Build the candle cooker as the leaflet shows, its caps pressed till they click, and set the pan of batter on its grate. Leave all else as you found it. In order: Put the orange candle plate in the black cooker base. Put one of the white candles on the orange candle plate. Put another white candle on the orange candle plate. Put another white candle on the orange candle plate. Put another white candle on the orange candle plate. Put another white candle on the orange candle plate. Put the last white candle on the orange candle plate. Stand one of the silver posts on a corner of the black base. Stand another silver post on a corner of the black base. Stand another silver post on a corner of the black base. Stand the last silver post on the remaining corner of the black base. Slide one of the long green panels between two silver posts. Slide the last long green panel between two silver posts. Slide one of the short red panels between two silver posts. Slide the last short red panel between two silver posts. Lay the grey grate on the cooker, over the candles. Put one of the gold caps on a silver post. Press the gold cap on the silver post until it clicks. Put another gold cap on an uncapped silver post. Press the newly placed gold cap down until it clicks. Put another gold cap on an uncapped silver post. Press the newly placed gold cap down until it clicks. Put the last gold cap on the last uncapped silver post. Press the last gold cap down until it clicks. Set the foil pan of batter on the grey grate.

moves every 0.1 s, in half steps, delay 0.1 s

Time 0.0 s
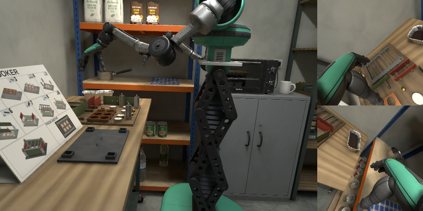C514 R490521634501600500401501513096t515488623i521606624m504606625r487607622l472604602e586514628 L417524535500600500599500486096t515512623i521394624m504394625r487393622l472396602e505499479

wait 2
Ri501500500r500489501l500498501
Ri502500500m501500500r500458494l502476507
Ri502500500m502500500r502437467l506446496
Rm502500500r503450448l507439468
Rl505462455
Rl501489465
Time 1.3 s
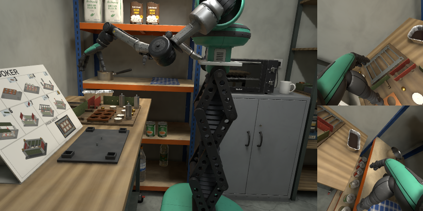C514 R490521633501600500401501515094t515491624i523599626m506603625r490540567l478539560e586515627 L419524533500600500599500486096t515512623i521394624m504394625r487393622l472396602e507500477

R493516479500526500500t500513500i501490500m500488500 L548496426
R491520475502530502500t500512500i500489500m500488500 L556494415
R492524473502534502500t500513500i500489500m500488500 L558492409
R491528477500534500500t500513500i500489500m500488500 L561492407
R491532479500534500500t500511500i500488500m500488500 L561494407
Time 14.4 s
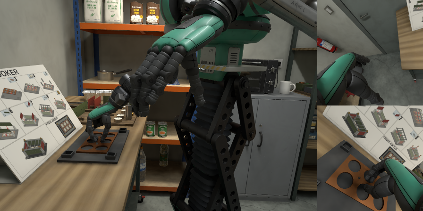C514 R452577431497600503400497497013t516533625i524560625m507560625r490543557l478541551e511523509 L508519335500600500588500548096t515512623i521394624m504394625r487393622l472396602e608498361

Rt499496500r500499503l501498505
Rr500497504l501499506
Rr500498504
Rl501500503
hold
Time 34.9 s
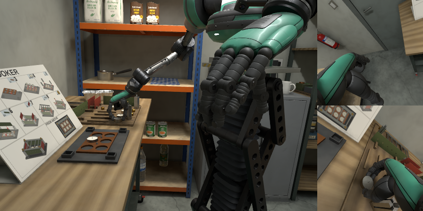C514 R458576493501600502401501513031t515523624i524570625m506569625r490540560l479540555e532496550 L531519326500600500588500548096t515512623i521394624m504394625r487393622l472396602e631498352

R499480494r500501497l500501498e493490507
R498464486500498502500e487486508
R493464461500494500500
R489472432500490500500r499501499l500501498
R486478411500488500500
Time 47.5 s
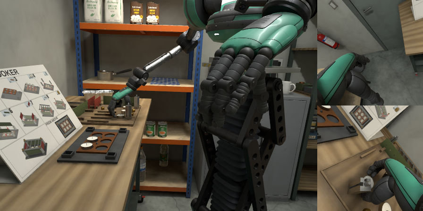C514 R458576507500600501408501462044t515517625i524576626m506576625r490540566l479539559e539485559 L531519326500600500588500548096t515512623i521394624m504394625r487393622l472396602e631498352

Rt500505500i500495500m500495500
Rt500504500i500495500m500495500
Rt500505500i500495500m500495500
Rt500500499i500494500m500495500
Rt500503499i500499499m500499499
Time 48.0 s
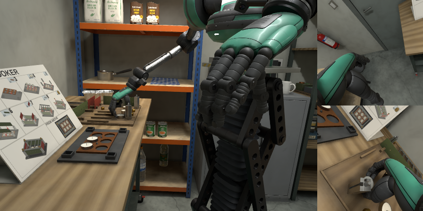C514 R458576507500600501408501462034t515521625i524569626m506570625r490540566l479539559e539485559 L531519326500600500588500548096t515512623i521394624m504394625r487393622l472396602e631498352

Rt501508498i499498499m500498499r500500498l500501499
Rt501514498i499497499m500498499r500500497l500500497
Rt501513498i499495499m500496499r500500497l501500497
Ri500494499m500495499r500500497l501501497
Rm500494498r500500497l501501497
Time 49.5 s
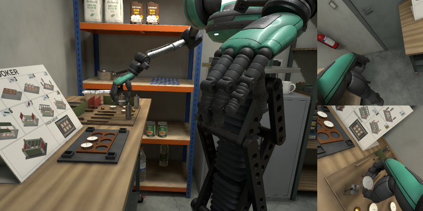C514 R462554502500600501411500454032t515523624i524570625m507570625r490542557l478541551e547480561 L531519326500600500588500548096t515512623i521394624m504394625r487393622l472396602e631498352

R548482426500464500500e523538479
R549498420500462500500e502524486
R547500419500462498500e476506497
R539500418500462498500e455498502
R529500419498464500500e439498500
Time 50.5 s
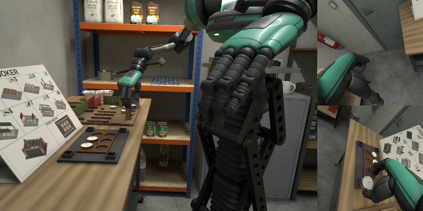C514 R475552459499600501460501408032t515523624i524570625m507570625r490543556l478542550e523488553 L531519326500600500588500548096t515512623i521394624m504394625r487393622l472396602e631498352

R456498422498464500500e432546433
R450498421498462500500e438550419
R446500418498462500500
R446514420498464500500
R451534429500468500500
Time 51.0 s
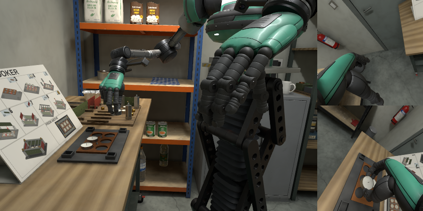C514 R462554438499600501493501400032t515523624i524570625m507570625r490543556l478542550e507500531 L531519326500600500588500548096t515512623i521394624m504394625r487393622l472396602e631498352

R468558451500480500500
R485576476498490502500
R497572496
R500554502
R500528502
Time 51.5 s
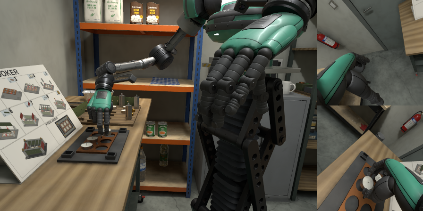C514 R458571431499600501504501400032t515523624i524570625m507570625r490543556l478542550e505506518 L531519326500600500588500548096t515512623i521394624m504394625r487393622l472396602e631498352

hold
hold
hold
R500500500
R500504500
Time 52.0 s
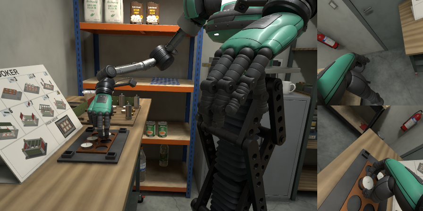C514 R458572431499600500504501400032t515523624i524570625m507570625r490543556l478542550e505506518 L531519326500600500588500548096t515512623i521394624m504394625r487393622l472396602e631498352

R500508500
R500510500
R500512498
R500512498
R500508500
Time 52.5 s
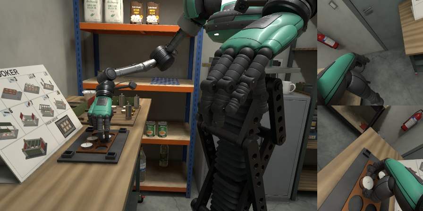C514 R458575431499600501504501400032t515523624i524570625m507570625r490543556l478542550e506507517 L531519326500600500588500548096t515512623i521394624m504394625r487393622l472396602e631498352

R500506500
hold
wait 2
Rt501505499i499497499m500497499
Rt499500500i500499500m500499500
Rt500499500i500501500m500501500
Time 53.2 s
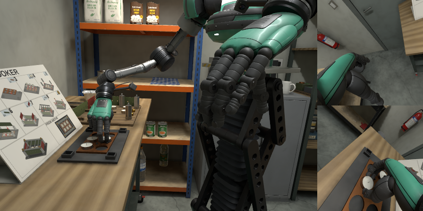C514 R458576431499600501504501400032t515523624i524570625m507570625r490543556l478542550e506507517 L531519326500600500588500548096t515512623i521394624m504394625r487393622l472396602e631498352

Rt500499500i500502500m500502500
Rt500499500i500503500m500503500
Rt500498500i500503500m500503500
Rt500494500i500506500m500506500r500498504l500499503
Rr500499503
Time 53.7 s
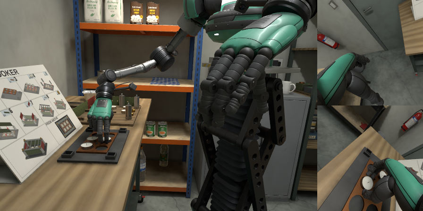C514 R458576431499600501504501400039t515520624i524574625m507574625r490543556l478542550e506507517 L531519326500600500588500548096t515512623i521394624m504394625r487393622l472396602e631498352

Rr500498507l501498506
Rr500500504l500499503
Rr500500504
Rr500500502l500500502
Rr500500502
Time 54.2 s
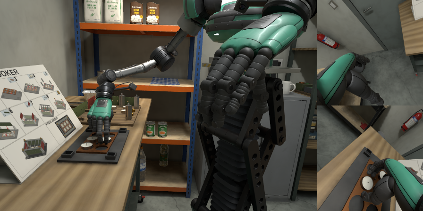C514 R458576431499600501504501400048t515515624i524578625m507578625r490541564l478540557e506507517 L531519326500600500588500548096t515512623i521394624m504394625r487393622l472396602e631498352

hold
Rr500499501l501500502
Rr500499501
hold
R500488502r500500501
R502466502
R502446516502502500500
R501434538502504500500
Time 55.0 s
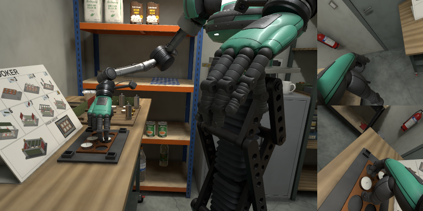C514 R458571431499600500504501400048t515515624i524578625m507578625r490541566l479540559e505505520 L531519326500600500588500548096t515512623i521394624m504394625r487393622l472396602e631498352

R502438565500506500500
R505452585500506498500
R503468597500508498500
R502480603500508498500
R502490605500508498500
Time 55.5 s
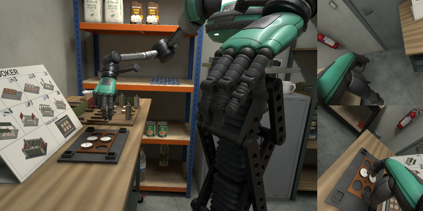C514 R458558452498600501497501400048t515515624i524578625m507578625r490541566l479540559e509494541 L531519326500600500588500548096t515512623i521394624m504394625r487393622l472396602e631498352

R502496605500510498500
R502500605500510498500
R502500605500508500500
R502500605500508500500e534442545
R502502605502508498500e546468534
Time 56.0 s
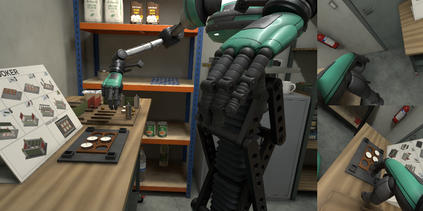C514 R458556480498600501489500401048t515515624i524578625m507578625r490541566l479540559e517476557 L531519326500600500588500548096t515512623i521394624m504394625r487393622l472396602e631498352

R502502605502510498500e557492526
R502502607502510498500e562506518
R504502609502508498500e561512512
R502502609500508500500e556512507
R502504609500510500500e553526499
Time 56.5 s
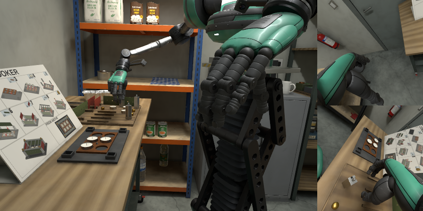C514 R458556508499600501481501402048t515515624i524578625m507578625r490541566l479540559e533477562 L531519326500600500588500548096t515512623i521394624m504394625r487393622l472396602e631498352

R504506607502510498500e543528496
R504510605502510498500e529518496
R502516603502510498500e514510498
R501526597500508498500e501508496
R501538585500506498500
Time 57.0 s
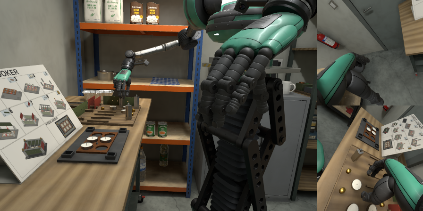C514 R459558537499600501472501404048t515515624i524578625m507578625r490541566l479540559e540482561 L531519326500600500588500548096t515512623i521394624m504394625r487393622l472396602e631498352

R502544565502506500500
R501546536502504500500
R500536514
R499516504
hold
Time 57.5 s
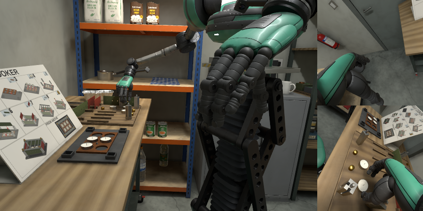C514 R459569549500600501469501405048t515515624i524578625m507578625r490541566l479540559e537485558 L531519326500600500588500548096t515512623i521394624m504394625r487393622l472396602e631498352

hold
R498514500
R496530501
R496534501
R498530500
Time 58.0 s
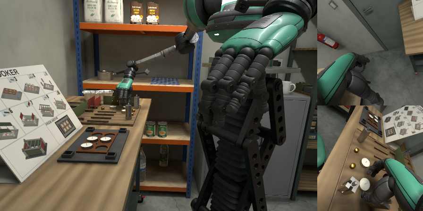C514 R459573549500600502469502405048t515515624i524578625m507578625r490541566l479540559e535488556 L531519326500600500588500548096t515512623i521394624m504394625r487393622l472396602e631498352

R500518498
R500506500
hold
Rt500503500i500497500m500497500
Rt500505500i500495500m500495500
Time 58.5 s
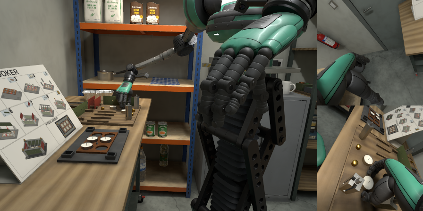C514 R459576549500600502469502405048t515515624i524578625m507578625r490541566l479540559e534489555 L531519326500600500588500548096t515512623i521394624m504394625r487393622l472396602e631498352

Rt500505500i500495500
Rt500505500i500495500m500495500
Rt500504500i500495500m500495500
Rt500504500i500495500m500495500
Rt500499500i500499500m500495500
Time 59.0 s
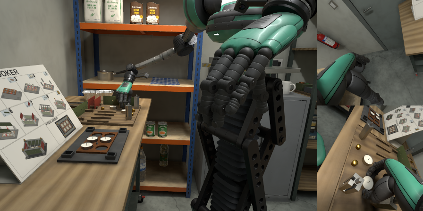C514 R458576549500600502469502405034t515521625i524570626m507570625r490541566l479540559e534489555 L531519326500600500588500548096t515512623i521394624m504394625r487393622l472396602e631498352

Rt500503499i499498499m500499499
Rt501509498i499497499m499498499r500500498l500500499
Rt501511498i499496499r500500497l500500497
Rt501509498
Rt500508499m500497499r500500497l501500497
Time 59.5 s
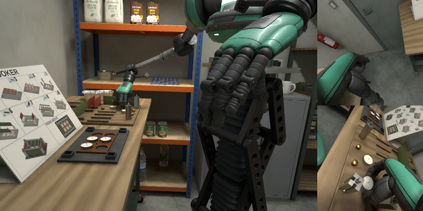C514 R458576549500600502469502405032t515522624i524570625m506569625r490541564l479540557e534489555 L531519326500600500588500548096t515512623i521394624m504394625r487393622l472396602e631498352

Ri500495499r500500497
Rl501501498
Rr500500497l500500498
R500496500t500509498i499495499m500496499l500500498
R500478498r500501497l500500498
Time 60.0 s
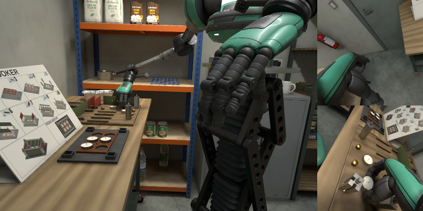C514 R458576549500600502469502405032t515522624i524570625m506569625r490540560l479540554e534489556 L531519326500600500588500548096t515512623i521394624m504394625r487393622l472396602e631498352

R501454496t501509498l500501498e516472518
R502432484r500501498e527462524
R502422466i499494499l500501499e529464522
R502428442500502500500t501510498r499501499l500501499e528474516
R501440419t501511498m500495499e528498504
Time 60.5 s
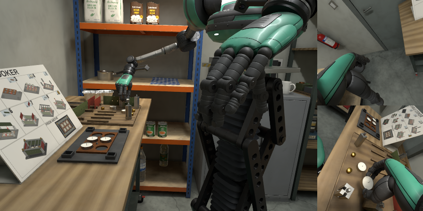C514 R458561544499600502468502405032t515522624i524570625m506569625r490541557l478541551e540481561 L531519326500600500588500548096t515512623i521394624m504394625r487393622l472396602e631498352

R500458405500504500500r500501499e516508498
R499472401r500501499
R499484397498504498500
R500492395498504498500
R498496395498504500500
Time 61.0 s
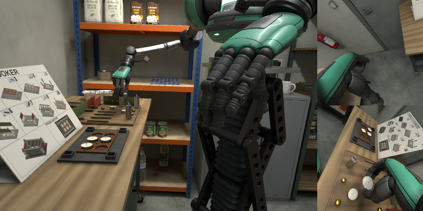C514 R458552518500600502465502406032t515523624i524570625m506569625r490543556l478542551e540482561 L531519326500600500588500548096t515512623i521394624m504394625r487393622l472396602e631498352

R498498395498504502500
R500500395500504502500e456494496
R500500395500504500500e446490495
R500500395498504500500
R498500395498504500500
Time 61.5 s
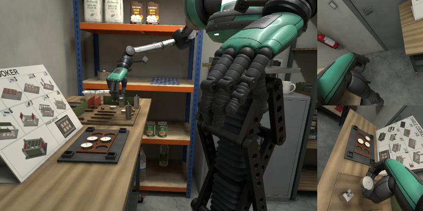C514 R458552489500600502462502407032t515523624i524570625m506569625r490543556l478542551e528480559 L531519326500600500588500548096t515512623i521394624m504394625r487393622l472396602e631498352

R498498395500504502500e445520471
R498498395500506502500e457546458
R498498395e469564445
R498500395498504500500e474572434
R498498395498504500500e477570426
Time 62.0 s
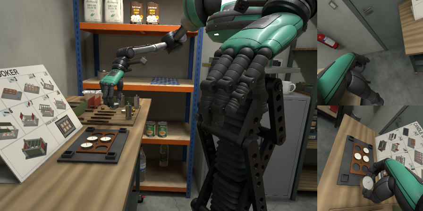C514 R458552461500600502459501409032t515523624i524570625m506569625r490543556l478542551e516493546 L531519326500600500588500548096t515512623i521394624m504394625r487393622l472396602e631498352

R498502395498504502500
R498506395500504502500
R498512395500504502500
R499522399498504500500
R498536405498504500500
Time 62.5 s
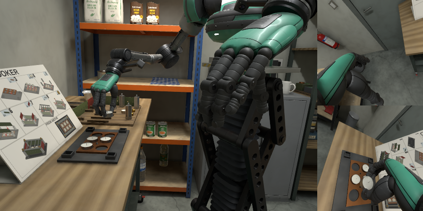C514 R458555432499600501456501410032t515523624i524570625m506569625r490543556l478542551e511508523 L531519326500600500588500548096t515512623i521394624m504394625r487393622l472396602e631498352

R498554423
R499566445500502502500
R500564472
R499552492t500510498m500495498
R500530502
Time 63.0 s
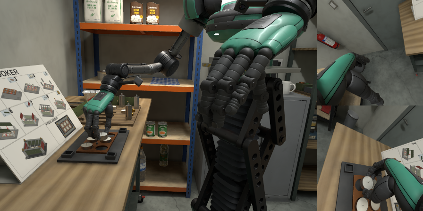C514 R458569416499600501454501411032t515523624i524570625m506569625r490543556l478542551e511513509 L531519326500600500588500548096t515512623i521394624m504394625r487393622l472396602e631498352

hold
R500502502
hold
hold
R500504500
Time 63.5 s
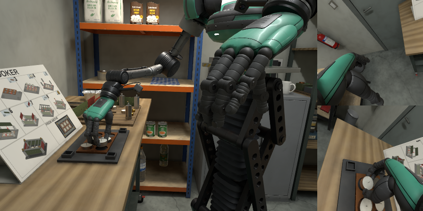C514 R458572417499600501454501411032t514523624i524569625m506569625r490543556l478542551e512513509 L531519326500600500588500548096t515512623i521394624m504394625r487393622l472396602e631498352

R500508500498500502500
R500510500
R500512500
R502510500
R500508500
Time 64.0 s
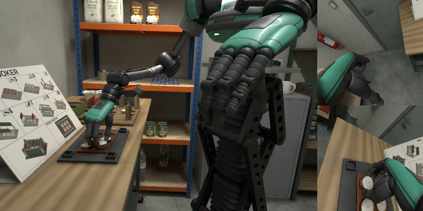C514 R458575417499600500454499411032t514523624i524569625m506569625r490543556l478542551e513514509 L531519326500600500588500548096t515512623i521394624m504394625r487393622l472396602e631498352

R500506500
hold
hold
Rt500509499
Rt500504499i500497499m500498499
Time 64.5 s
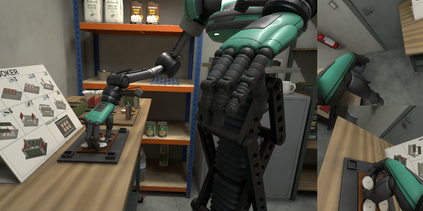C514 R458576417498600500454499411032t514522624i524569625m506569625r490543556l478542551e513514508 L531519326500600500588500548096t515512623i521394624m504394625r487393622l472396602e631498352

Rt500500499i500501500m500501500
Rt500499500
Rt500499500i500502500m500502500
Rt500498500i500503500m500502500
Rt500496500i500504500m500504500
